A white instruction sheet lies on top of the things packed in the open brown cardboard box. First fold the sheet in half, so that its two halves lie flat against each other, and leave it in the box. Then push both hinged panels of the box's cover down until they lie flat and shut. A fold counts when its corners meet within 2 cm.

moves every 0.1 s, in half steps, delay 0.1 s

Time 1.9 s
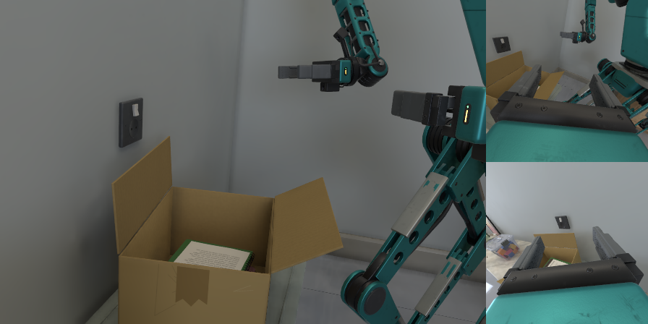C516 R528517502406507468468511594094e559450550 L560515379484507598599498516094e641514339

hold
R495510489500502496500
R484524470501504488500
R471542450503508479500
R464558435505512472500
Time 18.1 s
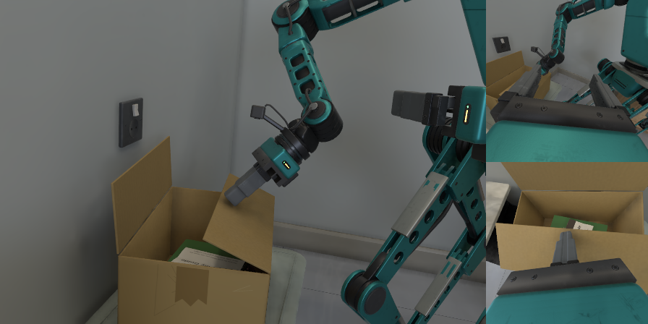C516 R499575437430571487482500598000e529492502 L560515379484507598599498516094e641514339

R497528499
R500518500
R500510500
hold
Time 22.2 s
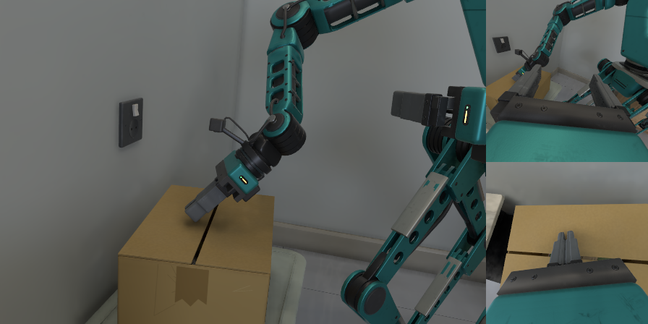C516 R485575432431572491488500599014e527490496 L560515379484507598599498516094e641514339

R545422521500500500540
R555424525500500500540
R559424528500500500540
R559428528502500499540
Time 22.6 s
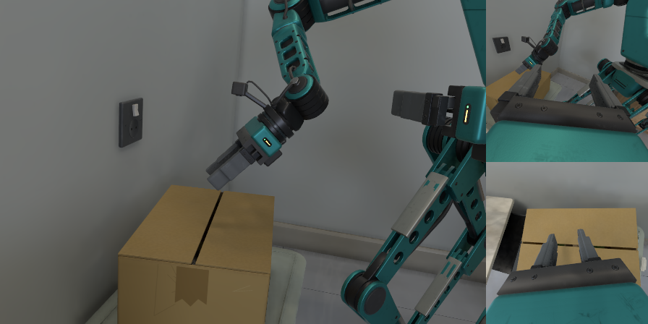C516 R494560436431572491487501599045e526485505 L560514379484507598599498516094e641514339

R547444522502500499540e500474524
R531462515
R515480509
R506494504
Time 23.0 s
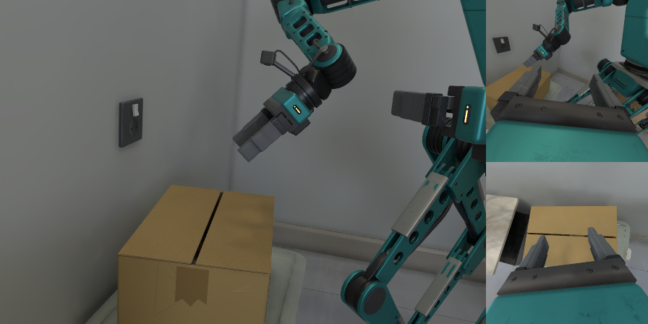C516 R505547441431572491487500599086e527479512 L560515379484507598599498516094e641514339

hold
hold
hold
hold
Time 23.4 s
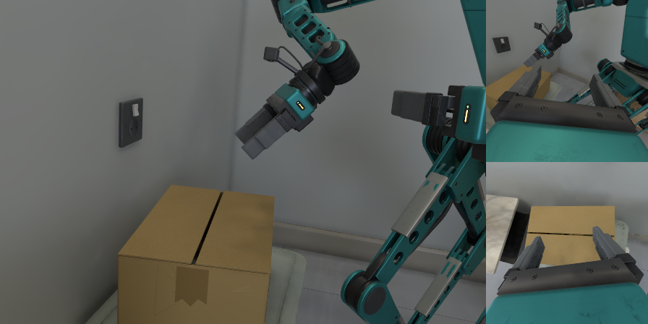C516 R505547441431572491487500599094e527479512 L560514379484507598599498516094e641514339

hold
hold
hold
hold
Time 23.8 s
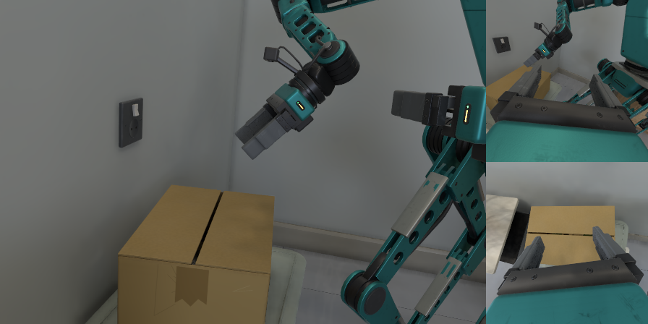C516 R505547441431572491487500599094e527479512 L560514379484507598599498516094e641514339

hold
hold
hold
hold
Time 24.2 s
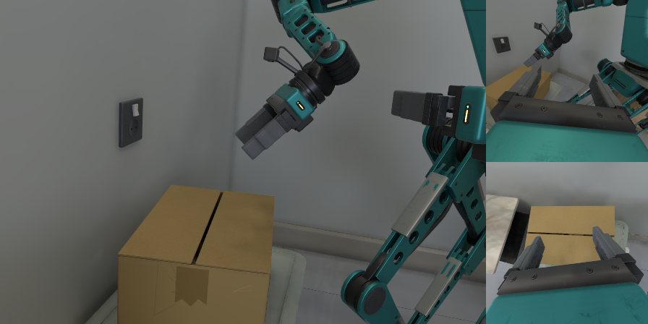C516 R505547441431572491487500599094e527479512 L560514379484507598599498516094e641514339

done
